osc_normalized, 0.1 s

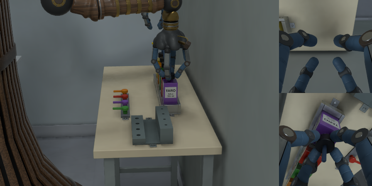R 637 -124 157, 0 6 -100, -96 29 2, 35, tips 0 -28 179, 26 0 180, 0 26 180, -27 0 180. L 618 412 247, -1 0 -100, -70 71 0, 50, tips 0 35 178, 35 0 178, 0 -35 178, -35 1 178. Base. Camera 458 -1734 656, 3 94 -34, 100 -4 -1

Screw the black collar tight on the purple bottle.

[0.000, 0.000, 0.000, 0.000, 0.000, 0.000, 0.83, 0.000, 0.037, -0.020, -0.051, -0.001, -0.030, 0.000, -0.052, -0.030, 0.050, -0.001, -0.030, 0.000, 0.000, 0.000, 0.000, 0.000, 0.000, 0.49, 0.000, 0.000, 0.000, 0.000, 0.000, 0.000, 0.000, 0.000, 0.000, 0.000, 0.000, 0.000, 0.000, 0.000, 0.000]
